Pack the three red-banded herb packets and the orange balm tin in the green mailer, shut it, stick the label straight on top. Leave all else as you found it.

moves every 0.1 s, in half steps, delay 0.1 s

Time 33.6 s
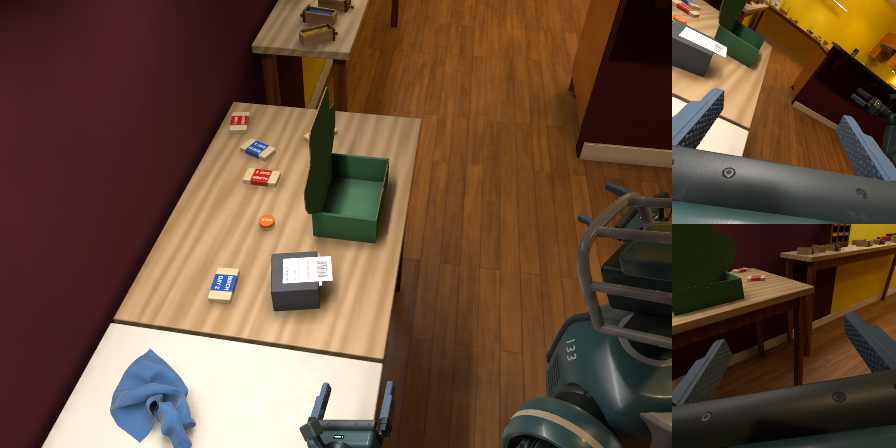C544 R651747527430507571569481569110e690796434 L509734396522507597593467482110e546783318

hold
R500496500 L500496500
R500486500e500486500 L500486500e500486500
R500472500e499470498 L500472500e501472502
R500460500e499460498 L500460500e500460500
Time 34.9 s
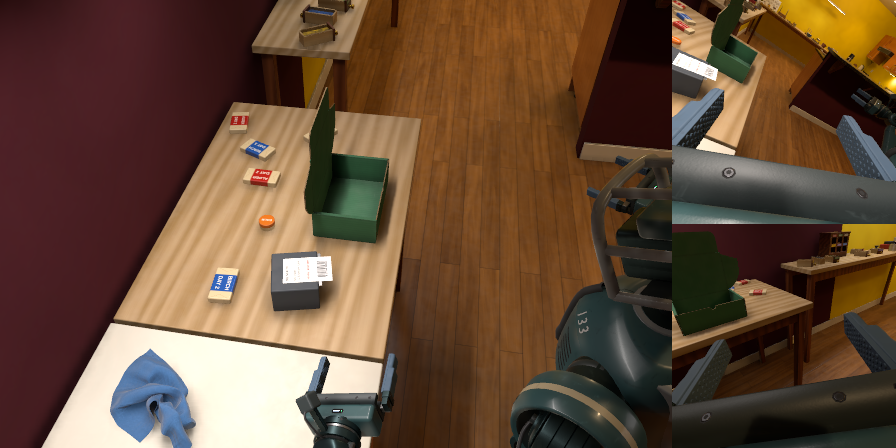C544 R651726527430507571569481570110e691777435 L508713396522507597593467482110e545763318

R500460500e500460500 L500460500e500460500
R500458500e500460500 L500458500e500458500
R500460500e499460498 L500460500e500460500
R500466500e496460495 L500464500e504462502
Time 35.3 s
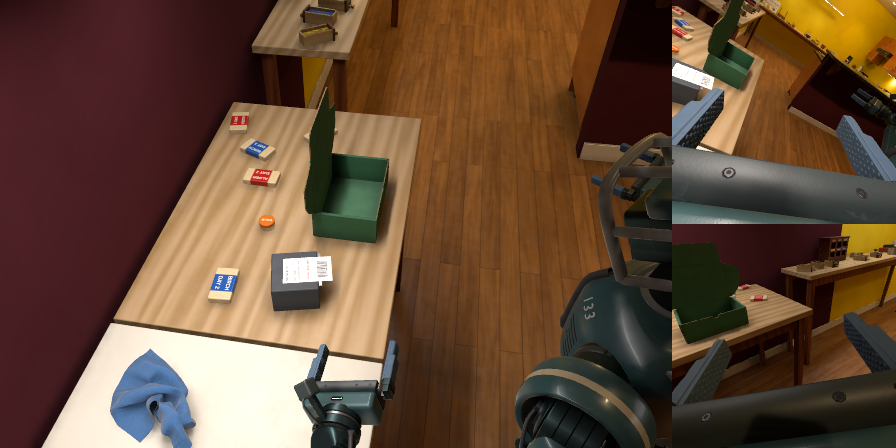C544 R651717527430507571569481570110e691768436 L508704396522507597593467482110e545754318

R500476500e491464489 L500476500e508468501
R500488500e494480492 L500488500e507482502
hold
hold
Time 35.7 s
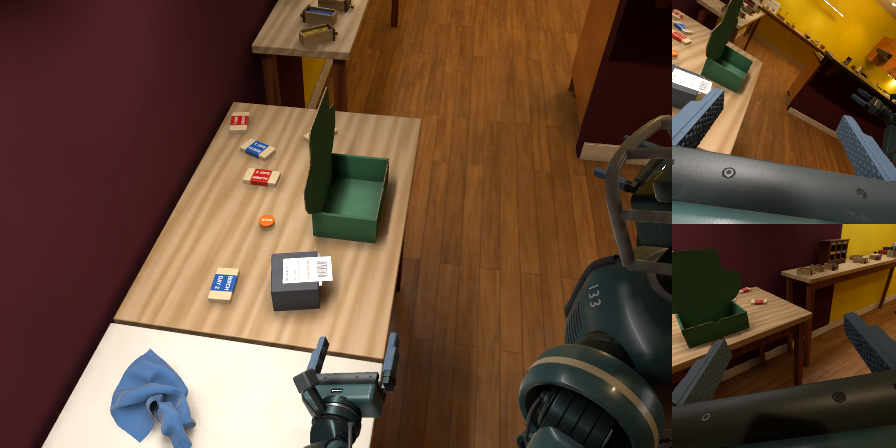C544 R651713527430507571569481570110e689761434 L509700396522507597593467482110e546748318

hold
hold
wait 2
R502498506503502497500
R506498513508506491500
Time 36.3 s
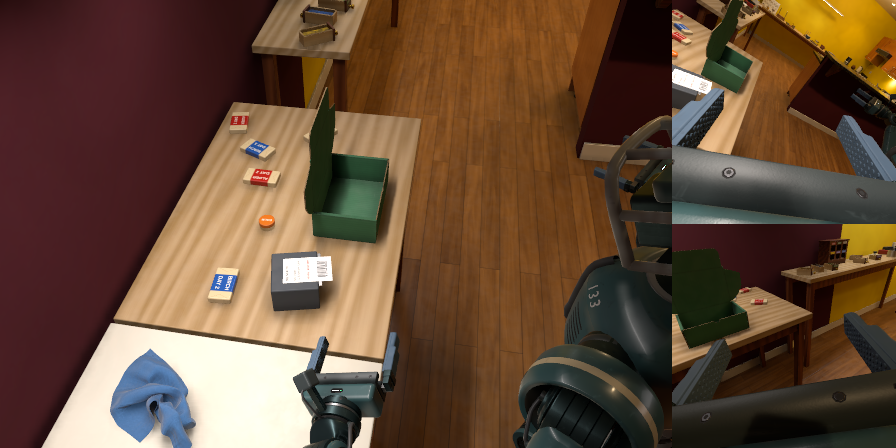C544 R651713528430507571569480569110e690761434 L508699396522507597593467482110e546748318

R509500521513508487500e507498505
R511500527516512482500e509496505
R516498533520514476500e510496510
R517494537524516473500e512496511
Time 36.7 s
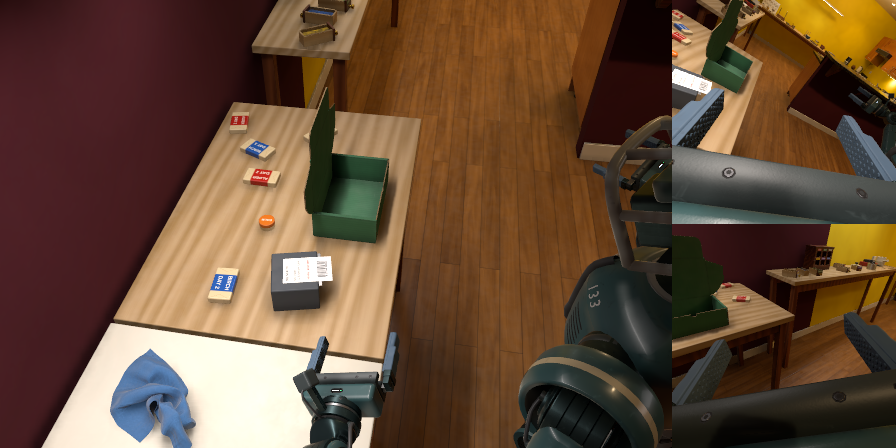C544 R653713532436506577571466561110e691761435 L508699396522507597593467482110e546748318

R521492542529518466500e514494514
R522490544534520460500e515494516
R523486548539522453500e515494519
R522480546543524448500e516492520
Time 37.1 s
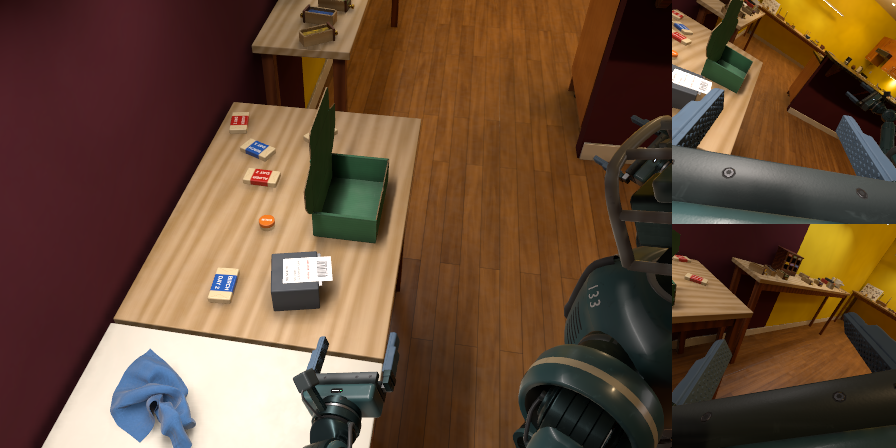C544 R658711542449503586564435540110e694759439 L508700396522507597593467482110e546748318

R520474543545524441500e516490520
R517466540550524434500e519488523
R512460537555526428500e519488523
R507454531558528419500e519488526
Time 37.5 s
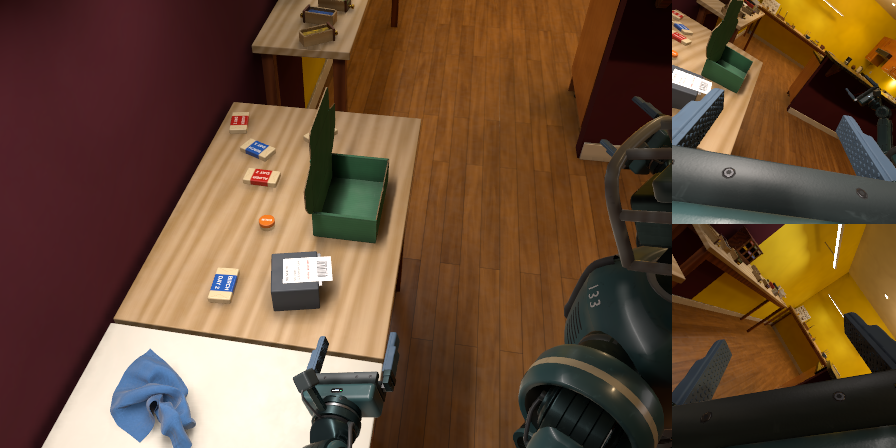C544 R662704551464490593530405501110e698757443 L508699396522507597593467482110e546748318

R502448524564530410500e520486528
R494444518567532402500e521482526
R482446509571534394500
R467452501575534389500
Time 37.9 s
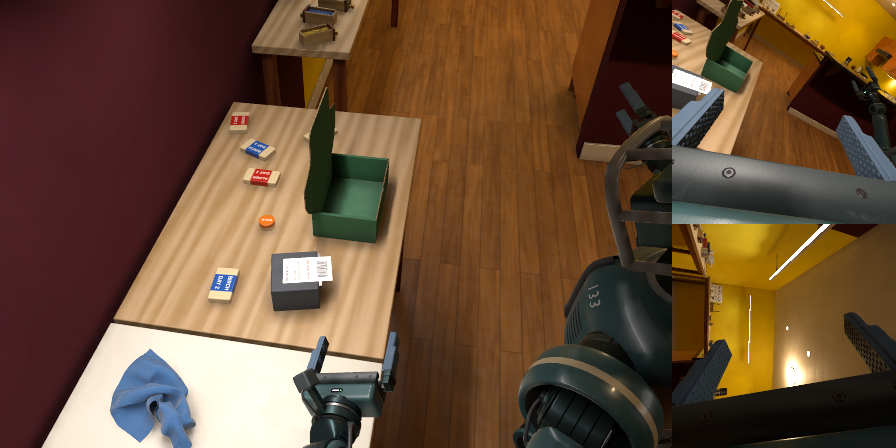C544 R661693556470466589459420456110e702754449 L508699396522507597593467482110e546748318

R451462491579534385500
R435476483582532385500
R423496477583530387500
R412518473588526386500
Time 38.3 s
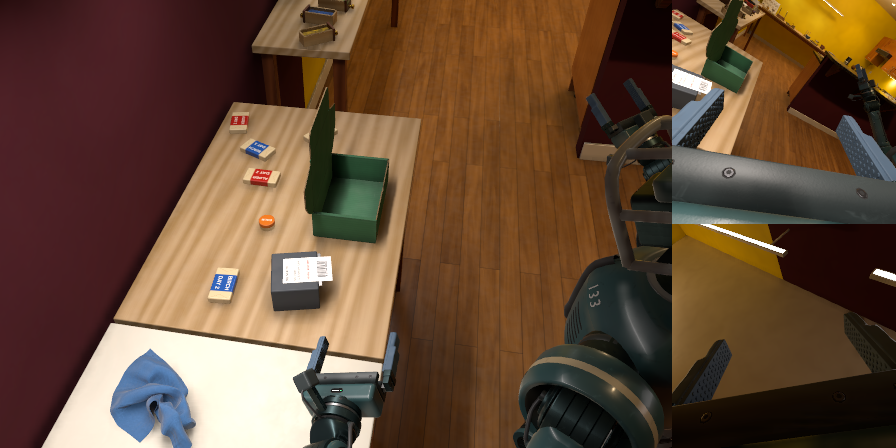C544 R650686554452449571414511451110e707749455 L508699396522507597593467482110e546748318

R409540470589518390500
R412564471588512393500
R419584470588506396500
R429604470588498398500
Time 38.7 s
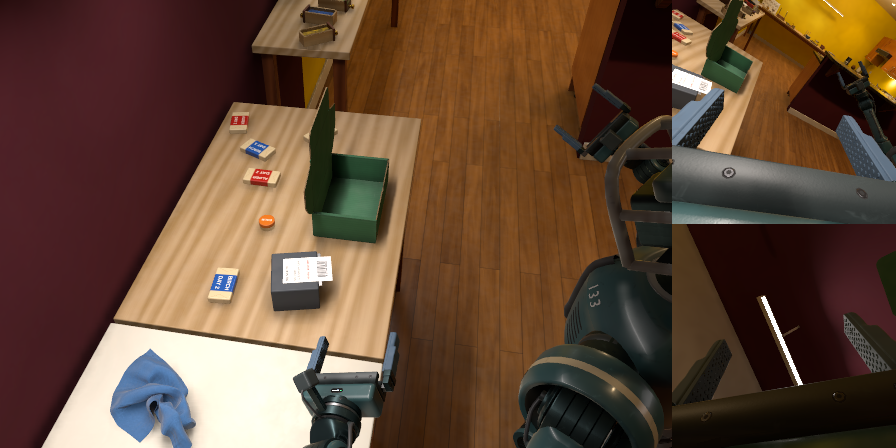C544 R631697548421461547455589498110e710745461 L508699396522507597593467482110e546748318

R445618473584490404500
R463626476580484408500
R482628481572478414500e514472524
R500628484564472420500e508480522
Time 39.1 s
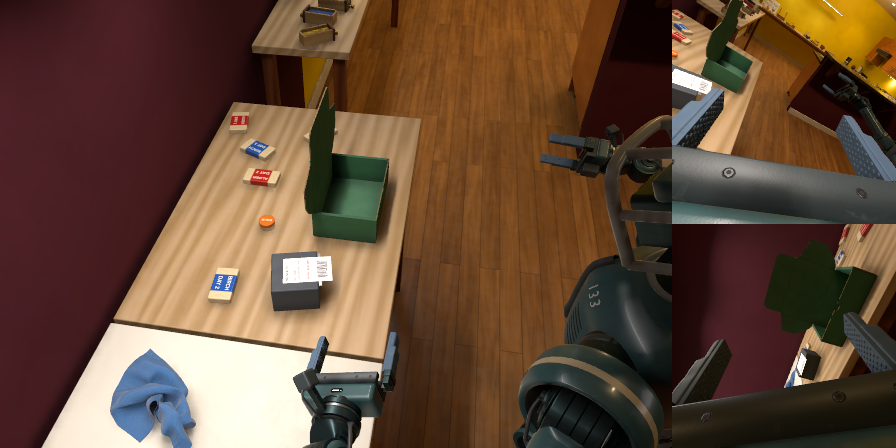C544 R620722542404502527517582555110e714739466 L508699396522507597593467482110e546748318

R516622487559468427500e506480521
R525610490551466433500e508478519
R535600492542466438500e507480518
R543588496536468446500e505484516
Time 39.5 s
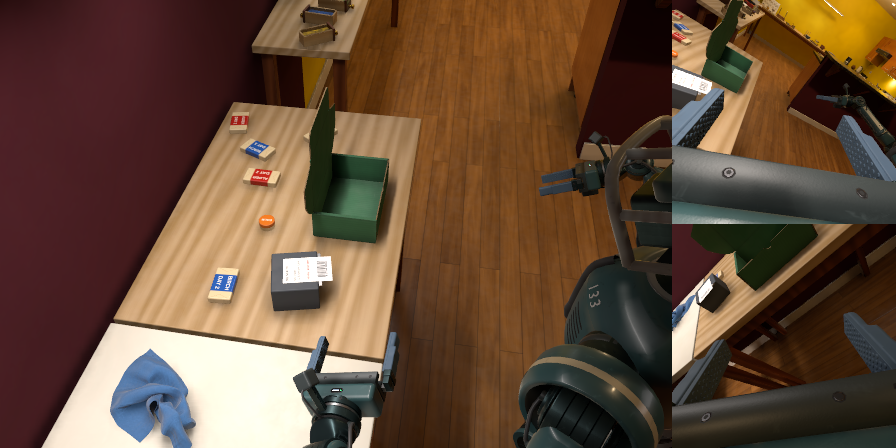C544 R624748539411544514532536588110e715735470 L508699396522507597593467482110e546748318

R544574498529470453500e504486512
R542562497523474458500e502488512
R536546500516478466500e503488510
R531536501513482474500e502490509
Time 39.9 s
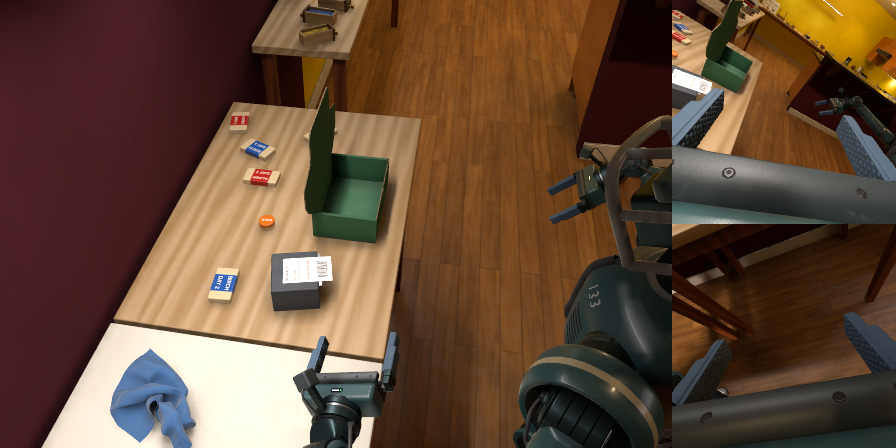C544 R633764539428569509519507598110e716732473 L508699396522507597593467482110e546748318

R523524500507488484500e502492506
R513512500504492489500e501496504
R506504501
hold
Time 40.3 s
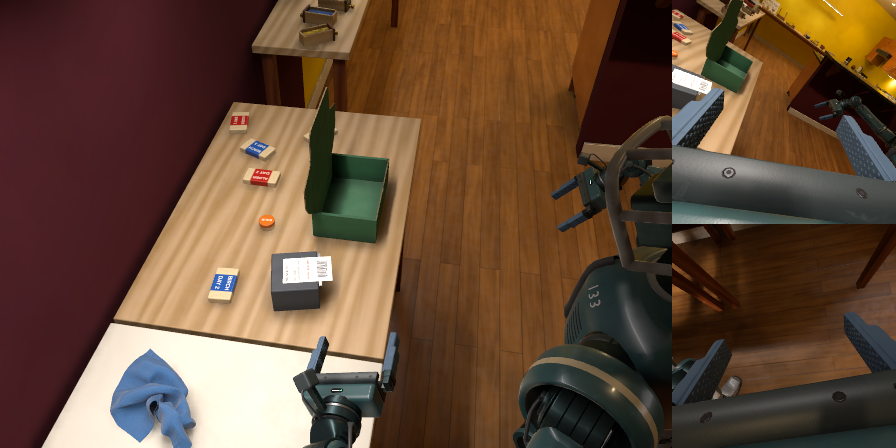C544 R637768539436577507510500599110e716730474 L508699396522507597593467482110e546748318

hold
hold
B501499501
B502497503
B503495505
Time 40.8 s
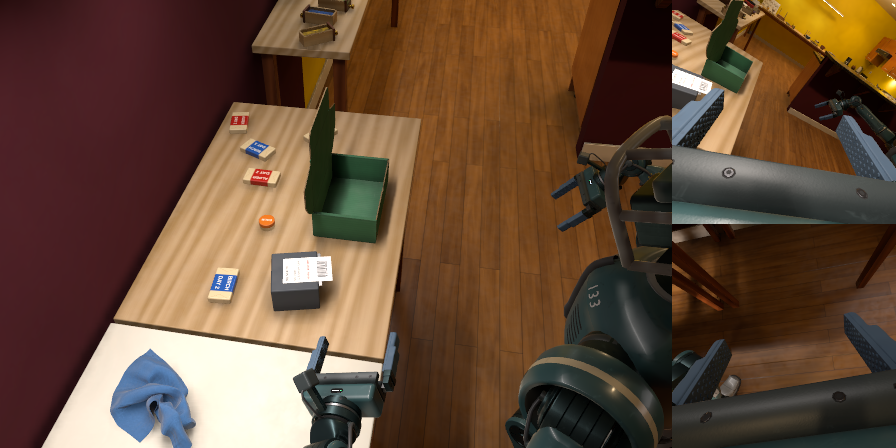C544 R637768539436577507510500599110e716730475 L508699396521507597593467482110e546748318

B504492507
B505489509
B507487511
B508486513
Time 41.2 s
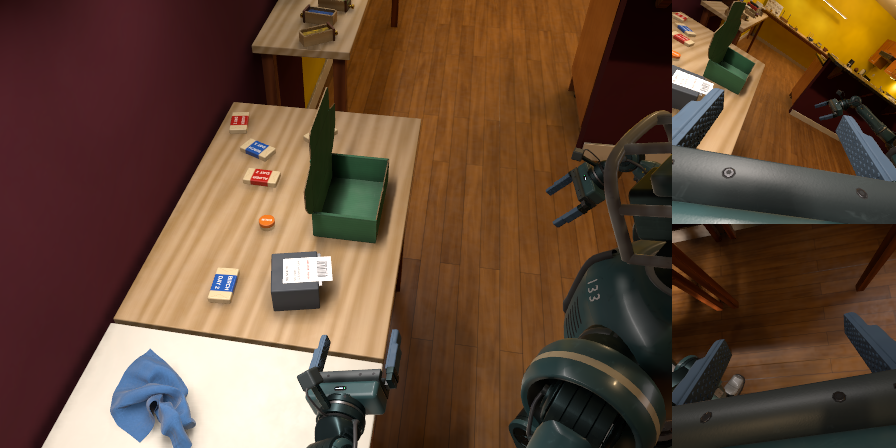C544 R634768543436577505508500600110e715730480 L509699397519507598593467484110e548748320

B509483515
B510481517
B512479518
B513477520
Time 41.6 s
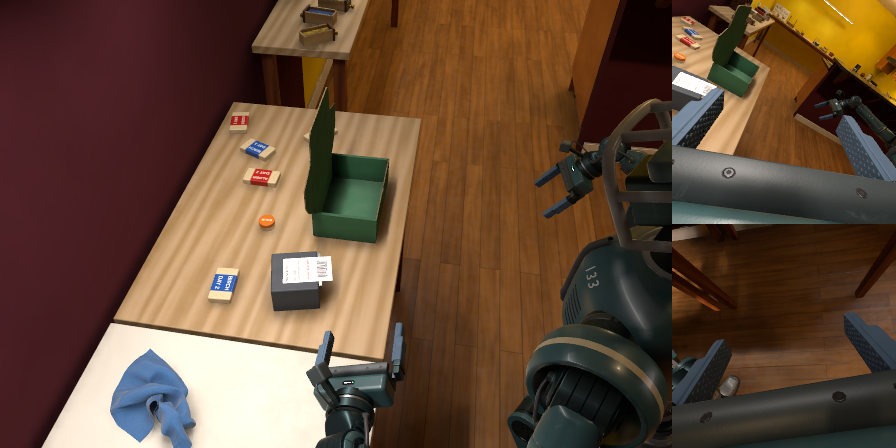C544 R629768552436577502503500600110e713730492 L511699400514507599594467489110e553748325

B514475522
B515474524
B516472525
B517470526
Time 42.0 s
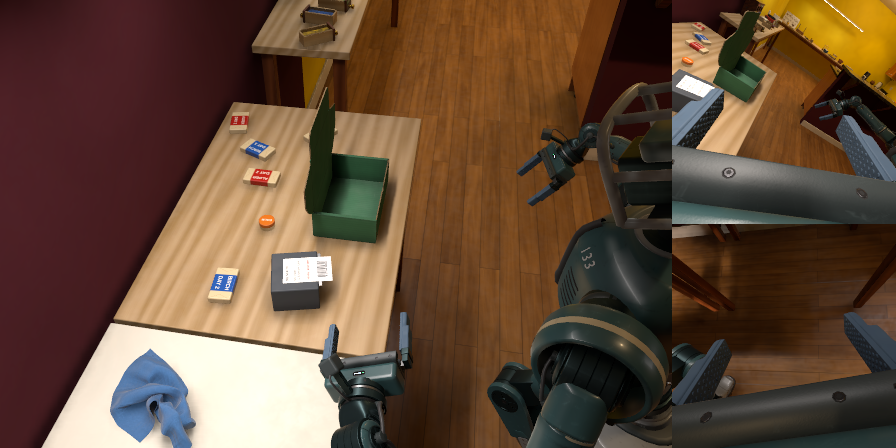C544 R620768564436577498496500600110e708730509 L513699404508507599594467495110e560748332

B518468528
B518467530
B519466531
B520465532
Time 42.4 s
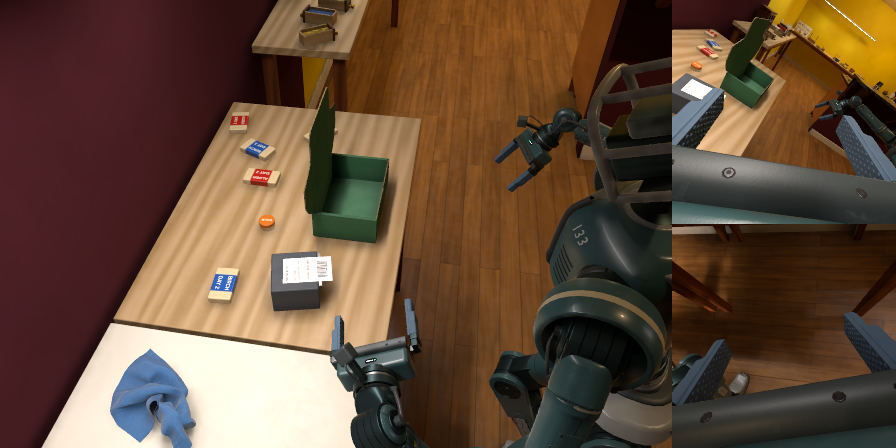C544 R608768578436577492488500599110e701730530 L515699410499507600594467503110e568748341

B521464532
B521463533
B522462534
B522462534
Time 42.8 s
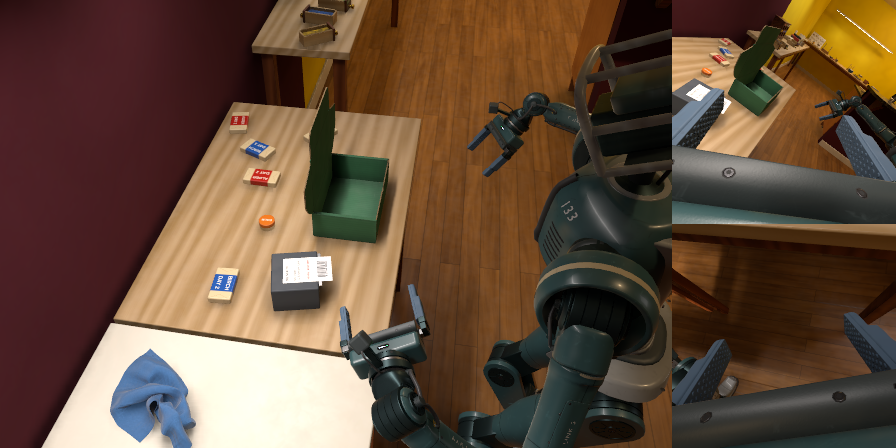C544 R593768593437577486478500598110e690730554 L517699416489507599593467513110e576748353

R499500498 B523461535
B523460535
B522460536
B522461535
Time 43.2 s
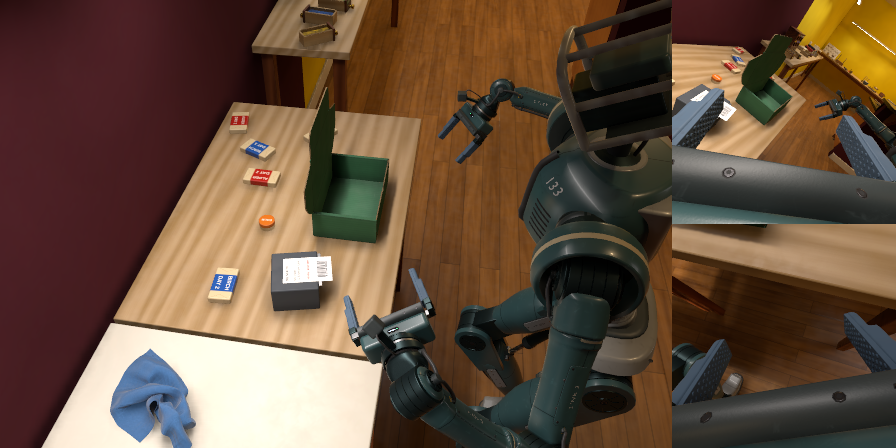C544 R575768607439577479468500595110e676730579 L518699424479507597592467522110e584748367

B523461536
B523461535
B522461535
B522461535
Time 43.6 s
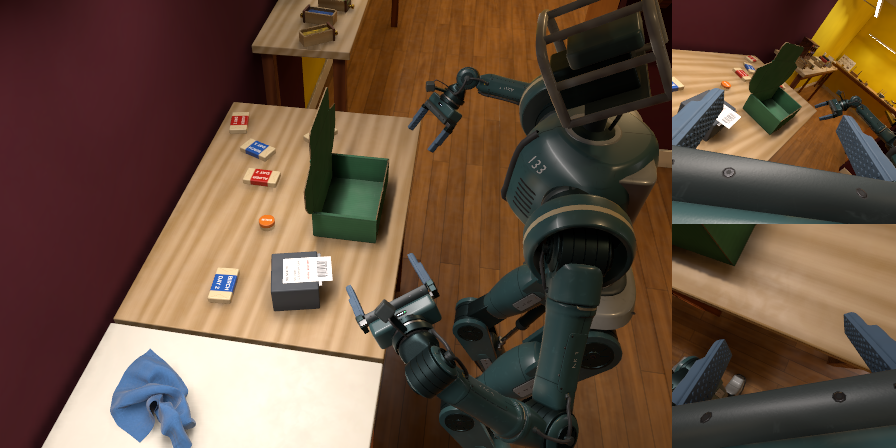C544 R555768620442577473458500591110e658730602 L518699431468507595589467532110e590748382

B522462534
B521463533
B521464532
B520465532
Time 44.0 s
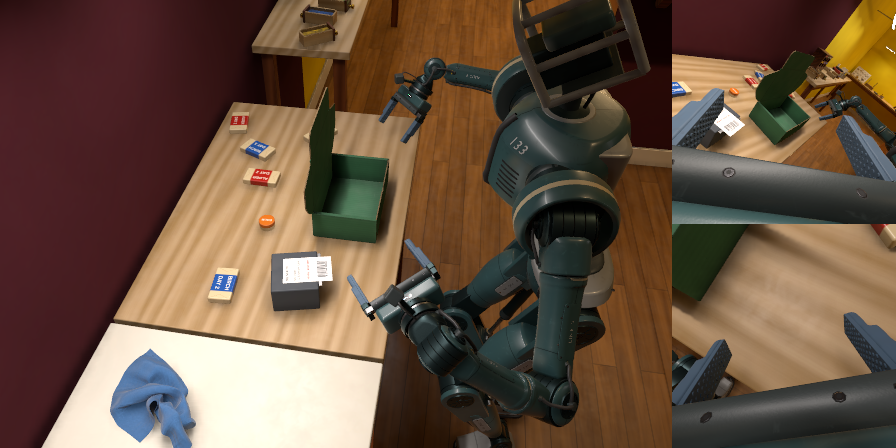C544 R535768630445577467449500586110e639730623 L518699438459507591585467541110e594748397

B520465531
B519467529
B518468528
B517470527
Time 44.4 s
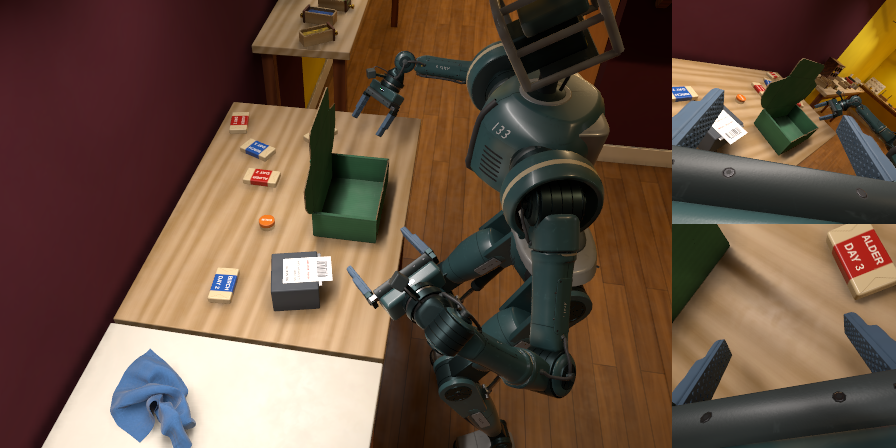C544 R517768637448577462441500581110e621730640 L517699445451507587581467549110e597748410

B516471526
B515472525
B514474523
B514476521
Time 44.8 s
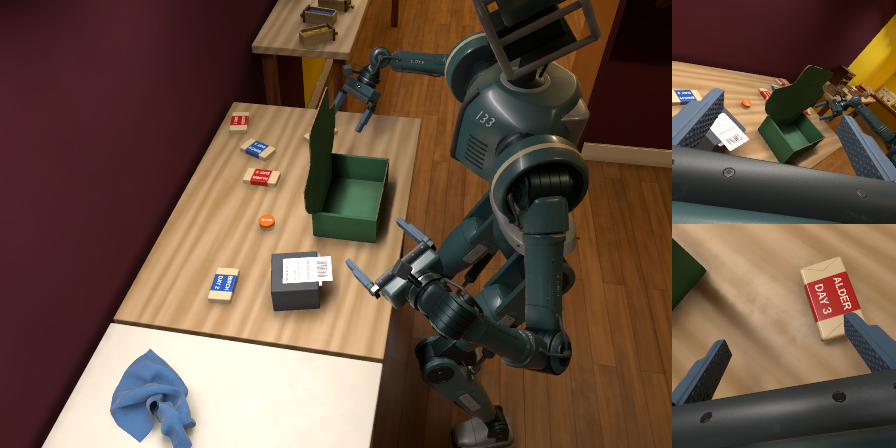C544 R501768641451577458435500576110e604730653 L516699450444507582577467555110e598748422

B512479519
B511481518
B509482516
B508484514
